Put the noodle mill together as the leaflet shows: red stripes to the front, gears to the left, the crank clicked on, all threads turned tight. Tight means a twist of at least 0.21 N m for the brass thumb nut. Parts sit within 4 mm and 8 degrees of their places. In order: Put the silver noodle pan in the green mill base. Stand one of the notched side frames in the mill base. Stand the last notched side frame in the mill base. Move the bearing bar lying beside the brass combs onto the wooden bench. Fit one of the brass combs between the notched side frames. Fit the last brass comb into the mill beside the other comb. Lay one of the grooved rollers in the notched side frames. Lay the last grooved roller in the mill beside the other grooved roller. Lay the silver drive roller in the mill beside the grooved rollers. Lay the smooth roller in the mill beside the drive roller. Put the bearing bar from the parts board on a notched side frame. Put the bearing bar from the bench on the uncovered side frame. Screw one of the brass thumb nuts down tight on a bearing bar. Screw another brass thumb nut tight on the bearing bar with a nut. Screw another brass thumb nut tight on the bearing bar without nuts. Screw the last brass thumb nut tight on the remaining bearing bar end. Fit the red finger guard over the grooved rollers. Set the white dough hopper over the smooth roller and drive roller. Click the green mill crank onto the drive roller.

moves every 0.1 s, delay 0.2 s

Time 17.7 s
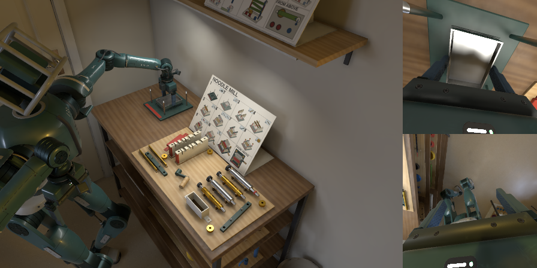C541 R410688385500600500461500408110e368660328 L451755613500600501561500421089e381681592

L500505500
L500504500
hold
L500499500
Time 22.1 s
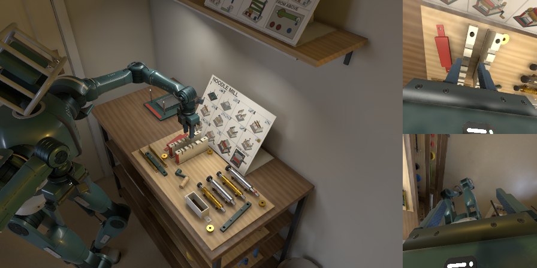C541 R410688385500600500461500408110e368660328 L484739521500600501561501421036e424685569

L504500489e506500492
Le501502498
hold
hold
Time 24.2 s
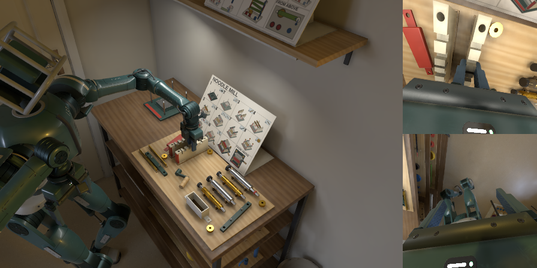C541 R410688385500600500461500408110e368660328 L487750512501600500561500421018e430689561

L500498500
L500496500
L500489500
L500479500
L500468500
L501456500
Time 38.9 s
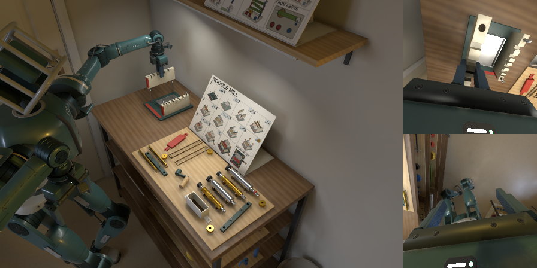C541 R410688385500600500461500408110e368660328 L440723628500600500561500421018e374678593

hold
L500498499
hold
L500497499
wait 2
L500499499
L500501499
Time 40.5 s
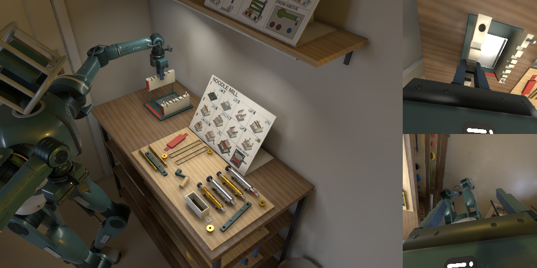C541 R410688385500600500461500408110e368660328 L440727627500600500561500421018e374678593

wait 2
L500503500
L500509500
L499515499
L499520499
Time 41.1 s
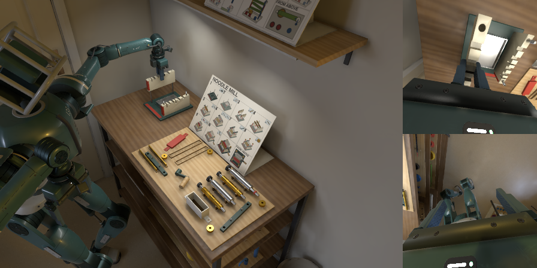C541 R410688385500600500461500408110e368660328 L440729627500600500561500421018e374678593

L500522500
L500521500
L500521500
L500520500
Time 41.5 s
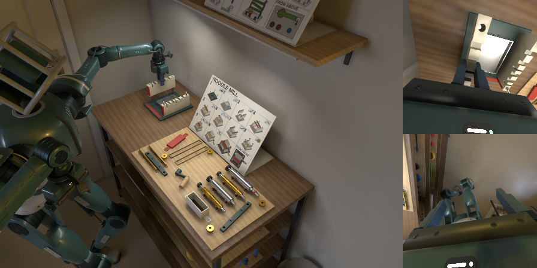C541 R410688385500600500461500408110e368660328 L440737627500600500561500421018e374678593

L500515500
L499511500
L499505499
L500501499
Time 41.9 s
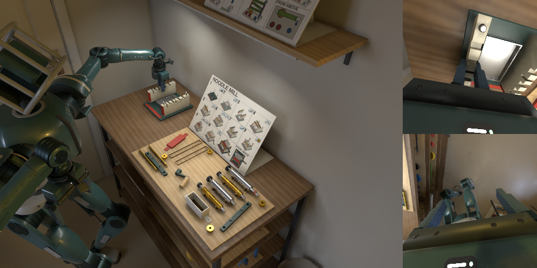C541 R410688385500600500461500408110e368660328 L440747627500600500561500421018e375678593

L500499500
hold
hold
L499500500500500500532
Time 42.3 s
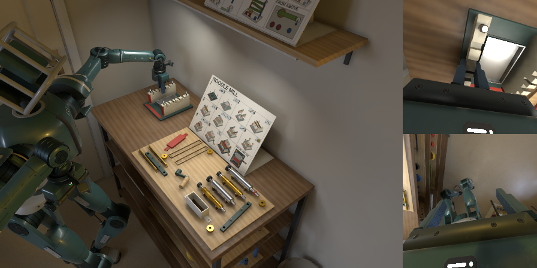C541 R410688385500600500461500408110e368660328 L441749627500600500561500421018e375679593

hold
hold
hold
hold
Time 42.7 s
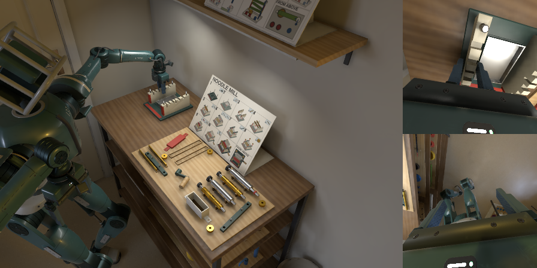C541 R410688385500600500461500408110e368660328 L440749627500600500561500421034e375678593

hold
hold
L500497500
L500494500
L500491500
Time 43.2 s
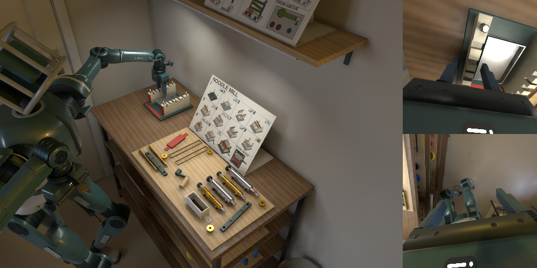C541 R410688385500600500461500408110e368660328 L440749627500600500561500421050e375678593

L500490500
L500493500
hold
hold
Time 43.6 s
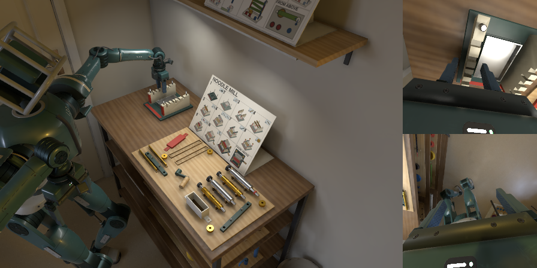C541 R410688385500600500461500408110e368660328 L440745627500600500561500421050e374678593

hold
hold
hold
L501501500
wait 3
L500490497500501500537
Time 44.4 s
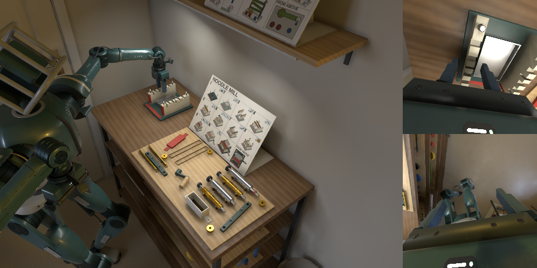C541 R410688385500600500461500408110e368660328 L441745627500600500561500421050e375678593

L500481492500503500500
L501478477500515500500
L501481461500528500500e484500502
L501484454500533500500
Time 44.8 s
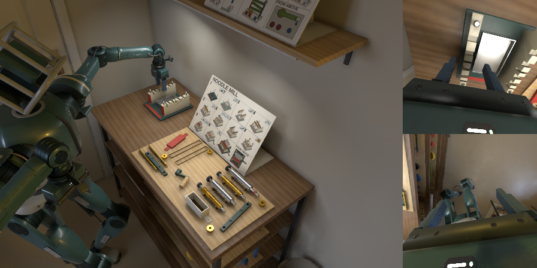C541 R410688385500600500461500408110e368660328 L441740624500600500557500418064e373678593

L501487452500533500500
L501491451500534501500
L501494450499535501500
L502497449499536501500
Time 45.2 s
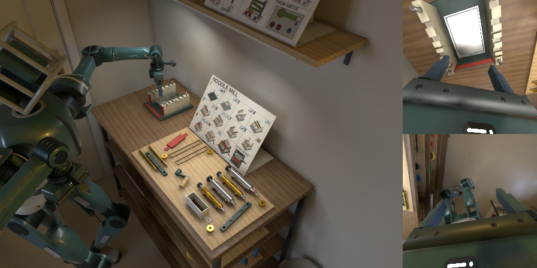C541 R410688385500600500461500408110e368660328 L442733604501600501511501401087e367677593

L502500449499536500500
L501502450499535500500
L501503450500535500500
L502505450500535501500
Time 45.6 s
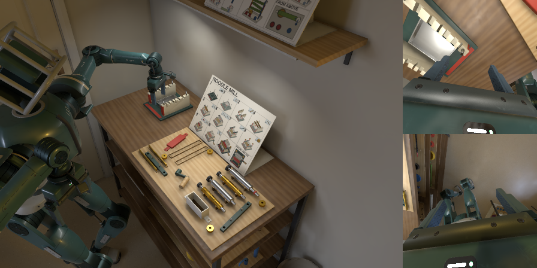C541 R410688385500600500461500408110e368660328 L443732582500600500457501409087e368677593

L502507450499534501500
L502509451499533500500
L501510451499534500500
L501510451499534500500
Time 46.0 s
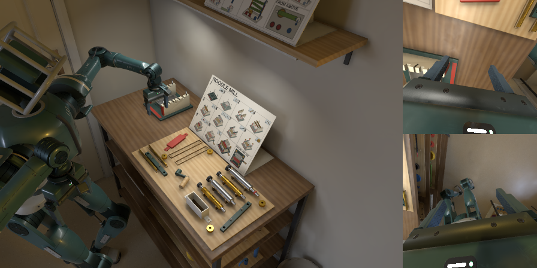C541 R410688385500600500461500408110e368660328 L444734560500600501417500444087e375678593

L502510451500534500500
L502510451500533500500e538508490
L502509451500533500500e540505486
L501509451500534500500e540506483
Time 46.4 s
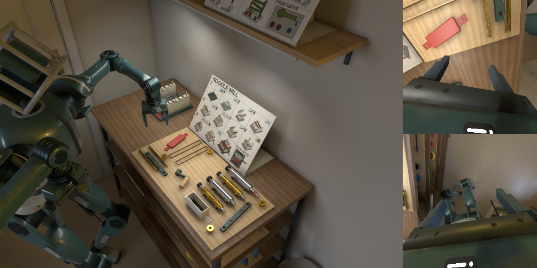C541 R410688385500600500461500408110e368660328 L445739538500600501400500493087e389681590

L501510451499534500500e539510480
L501510451499534501500e541511474
L502510452500534500500e540511471
L502514455500531500500e536511470
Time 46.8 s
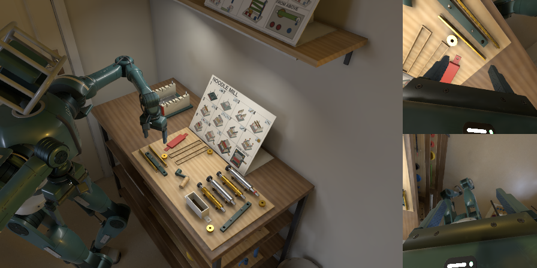C541 R410688385500600500461500408110e368660328 L446743516500600500410500544087e407684583

L501519462499526500500e528512472
L501520478499515500500e515510483
L500519493
L500511500
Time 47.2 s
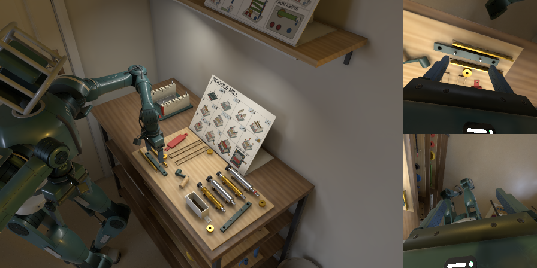C541 R410688385500600500461500408110e368660328 L447751498500600501438499579087e424690568

L500503500
L500500500500500500500
hold
hold
L500503500
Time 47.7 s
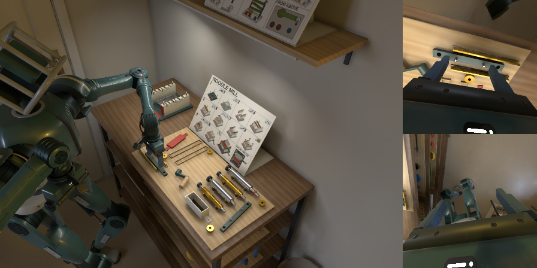C541 R410688385500600500461500408110e368660328 L447754497500600500439500579087e424692568

L500505500500500499500
L500507500
L500507500
L500506500
hold
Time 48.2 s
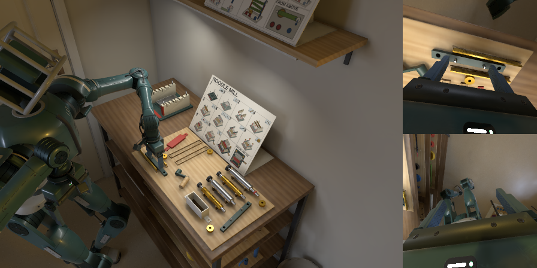C541 R410688385500600500461500408110e368660328 L447756497501600500439500579087e424692568

L500501500
hold
hold
L500500500500500500460
L500500500500500500460
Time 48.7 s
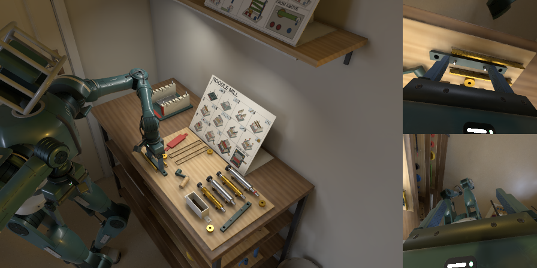C541 R410688385500600500461500408110e368660328 L447758497501600500439500579087e424693568

L500500500500500500460
L500500500500500500460
L500500500500500500490
L500500500500500500490
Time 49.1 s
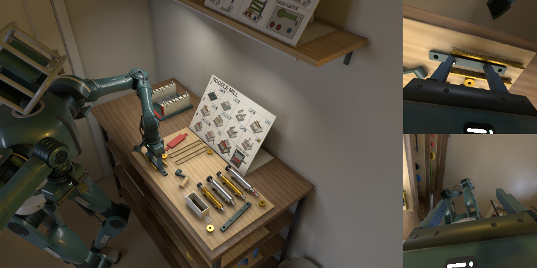C541 R410688385500600500461500408110e368660328 L447758497501600501439500579071e424693568

L500499500500500500490
L500497500
L500491500
L500483500
L500479504500502500500
L501476511500504500500
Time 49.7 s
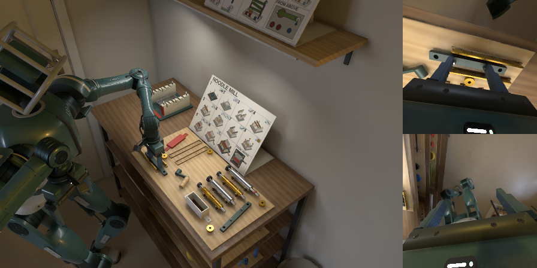C541 R410688385500600500461500408110e368660328 L447756497501600500439500579070e424693568

L501481520500508500500
L501492529500511500500
L501500529500511500500
L501502521501509501500
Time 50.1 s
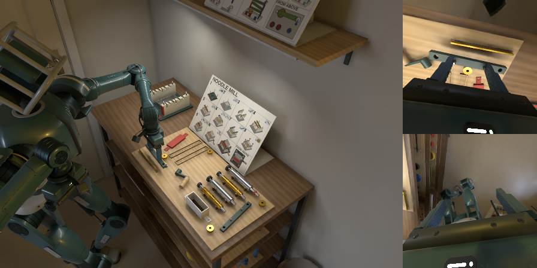C541 R410688385500600500461500408110e368660328 L447748502501600500444500583070e420688572

L500501513501505500500
hold
L500500501500500500500
hold
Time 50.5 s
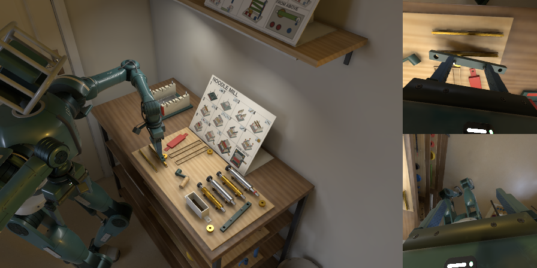C541 R410688385500600500461500408110e368660328 L447748512500600501456500590070e413687578

hold
B498500505
B490500518
B481500536
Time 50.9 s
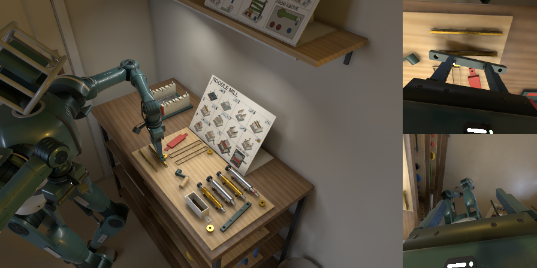C541 R410688385500600500462500408110e368660328 L447748512500600501456499590070e412687579

B473500550
B469500558
B468500559
B472500552
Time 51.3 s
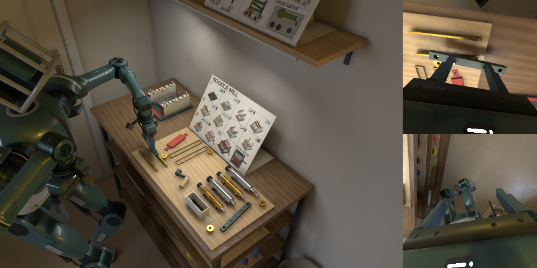C541 R410688392500600500471500404110e373660332 L434748523500600501447499585070e394687585

B480500538
B490500519
hold
hold
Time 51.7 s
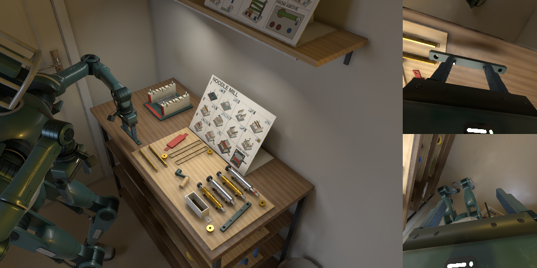C541 R407688404500600500486500401110e381660338 L411748537501600501434500575070e361687592

hold
hold
hold
L500500500
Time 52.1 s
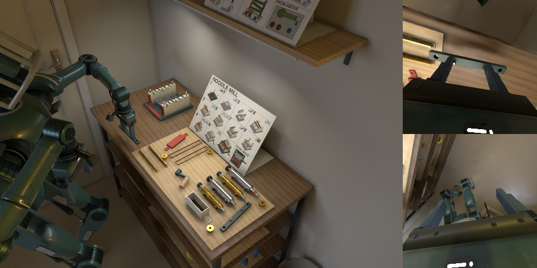C541 R407688405500600500487500401110e381660339 L410748537500600501434499575070e360687592

L499504504500501500500
L498509508500503500500
L498516511500504500500
L498520512500504500500
L498518508
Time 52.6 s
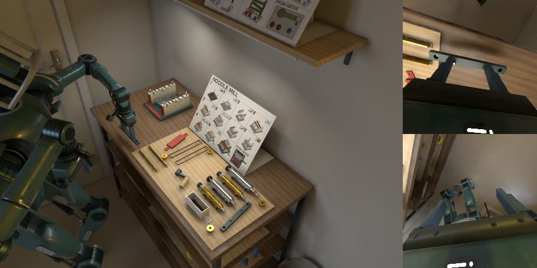C541 R407688405500600500487500401110e381660339 L410750539500600501435500576070e358687593

L499512503500501500500
L500506500
hold
hold
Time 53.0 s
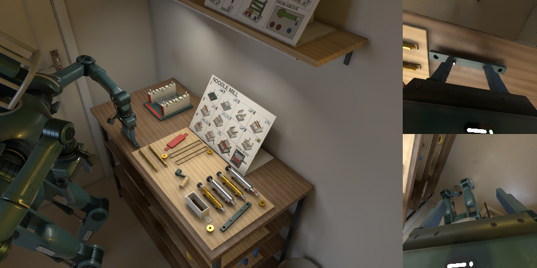C541 R407688405500600500487500401110e381660339 L409758542500600501438499579070e356689593

hold
L500500500
L500502500
L500504500
L500503500
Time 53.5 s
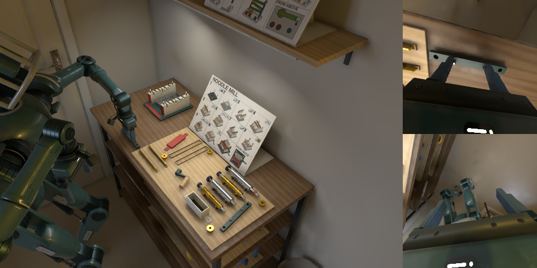C541 R407688405500600500487500401110e381660339 L409759542500600501439499579070e356690593

L500501500
hold
hold
L500500500500500500510
L500500500500500500509
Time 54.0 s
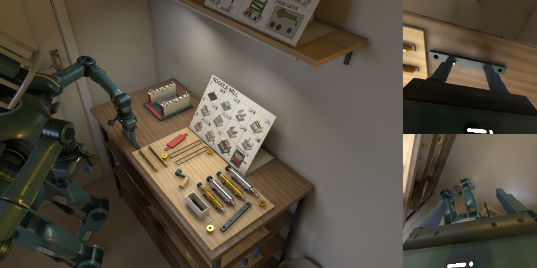C541 R407688405500600500487500401110e381660339 L409760542500600500439500579070e356690593

hold
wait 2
L500497500
L500492500
L500485500
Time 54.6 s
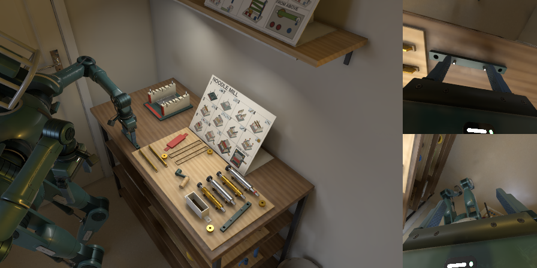C541 R407688405500600500487500401110e381660339 L409760542500600500439500579079e356690593

L500482498500497500500
L501483491500489500500
L502487483500480500500
L502493478500473500500
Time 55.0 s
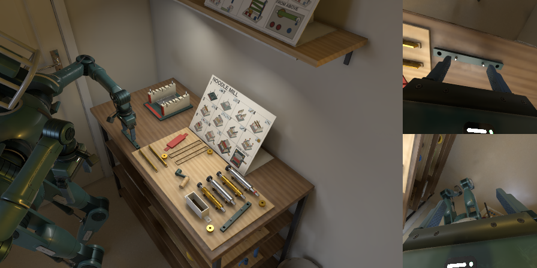C541 R407688405500600500487500401110e381660339 L409755542500600501437500578079e356688593

L502498476500469500500
L503501476500468500500e521505490
L503502477500470500500e520504490
L502501483500477500500e515503492
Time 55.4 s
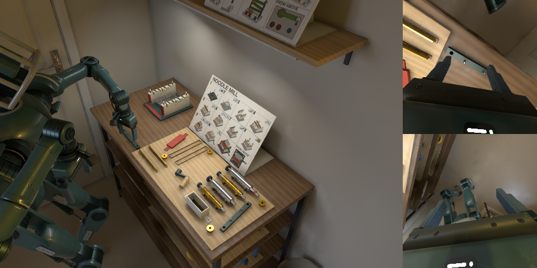C541 R407688405500600500487500401110e381660339 L410751533500600501413500549079e363690591

L501500489499486500500
L500500495499493500500
hold
hold
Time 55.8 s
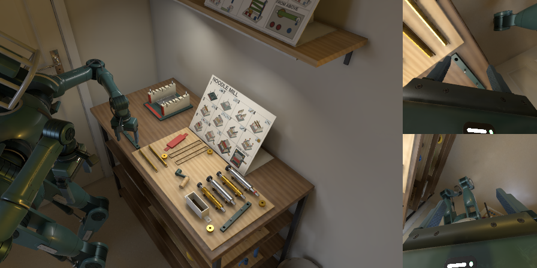C541 R407688405500600500487500401110e381660339 L411751525500600501401500516079e369691587

L500500500
B506498500
B519493500
B533487501
